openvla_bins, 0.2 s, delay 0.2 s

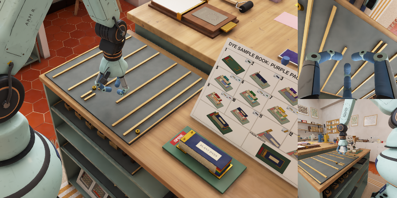R -119 -31 1196, -2 72 69, -69 -51 51, 25, tips 0 -22 133, 17 10 133, -17 10 133. Base. Camera 880, 3 -72 -70

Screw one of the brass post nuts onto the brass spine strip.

107 119 142 129 129 130 42 128 128 129 130 129 129 126 129 129 128 128 128
